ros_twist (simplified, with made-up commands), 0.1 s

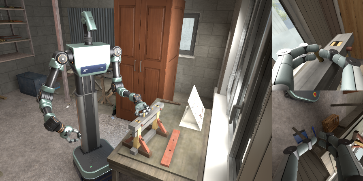R 418 -288 89, -2 62 -79, -15 78 61, 3, tips 0 -11 146, 12 10 147, -12 9 147. L 671 104 284, 90 -44 1, -39 -80 -46, 1, tips 0 11 129, 12 -5 129, -12 -9 130. Base. Camera 1462 -579 915, -73 56 -40, 60 80 3

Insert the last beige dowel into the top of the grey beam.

right_twist: {linear: {x: 0.000, y: 0.000, z: 0.000}, angular: {x: 0.00, y: 0.00, z: 0.00}}
right_gripper: {position: 0.003}
right_thumb: {thumb_x: 0.000, thumb_y: 0.000, thumb_z: 0.000}
right_index: {index_x: 0.000, index_y: 0.000, index_z: 0.000}
right_middle: {middle_x: 0.000, middle_y: 0.000, middle_z: 0.000}
left_twist: {linear: {x: 0.000, y: 0.000, z: 0.000}, angular: {x: 0.00, y: 0.00, z: 0.00}}
left_gripper: {position: 0.000}
left_thumb: {thumb_x: 0.000, thumb_y: 0.000, thumb_z: 0.000}
left_index: {index_x: 0.000, index_y: 0.000, index_z: 0.000}
left_middle: {middle_x: 0.000, middle_y: 0.000, middle_z: 0.000}
cmd_vel: {linear: {x: 0.000, y: 0.000}, angular: {z: 0.00}}
